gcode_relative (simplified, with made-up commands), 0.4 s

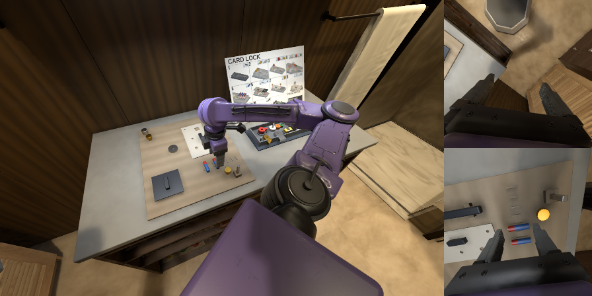R 343 -352 53, 0 0 -100, -86 50 0, 60. L 408 190 228, 0 0 -100, 0 100 0, 94. Base. Head -53 49. Camera 96 -62 549, 39 -52 -76, -80 -60 0

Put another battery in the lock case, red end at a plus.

T1 G91 G1 X-0.4 Y0.9 Z-18.6 A0.0 B0.0 C-0.4 S59.9
